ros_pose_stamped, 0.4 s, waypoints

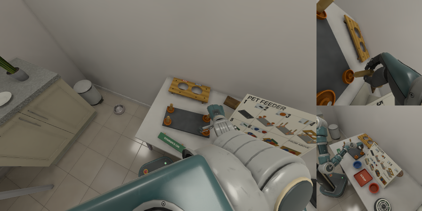R 273 -449 116, 12 -48 -87, 95 -19 24, 14, tips 16 31 124, 24 60 125, 6 60 125, -10 43 56, -22 42 51. Base. Camera 112 -28 726, 47 -17 -86, -35 -94 0
pose: {position: {x: 0.2726, y: -0.4493, z: 0.1164}, orientation: {x: 0.765, y: 0.591, z: -0.101, w: 0.235}}
gripper: {position: 0.0141}
thumb: {thumb_x: 0.0158, thumb_y: 0.0308, thumb_z: 0.1242}
index: {index_x: 0.0245, index_y: 0.0596, index_z: 0.1255}
middle: {middle_x: 0.0063, middle_y: 0.0603, middle_z: 0.1248}
ring: {ring_x: -0.0103, ring_y: 0.0430, ring_z: 0.0556}
little: {little_x: -0.0220, little_y: 0.0420, little_z: 0.0507}
base: {forward: 0.0000, left: 0.0000, turn_left: 0.000}

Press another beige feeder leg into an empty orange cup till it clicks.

pose: {position: {x: 0.3087, y: -0.4941, z: 0.1203}, orientation: {x: 0.835, y: 0.487, z: -0.132, w: 0.221}}
gripper: {position: 0.0165}
thumb: {thumb_x: 0.0158, thumb_y: 0.0297, thumb_z: 0.1242}
index: {index_x: 0.0243, index_y: 0.0606, index_z: 0.1255}
middle: {middle_x: 0.0063, middle_y: 0.0613, middle_z: 0.1249}
ring: {ring_x: -0.0106, ring_y: 0.0433, ring_z: 0.0555}
little: {little_x: -0.0213, little_y: 0.0412, little_z: 0.0514}
base: {forward: -0.0001, left: -0.0001, turn_left: 0.000}
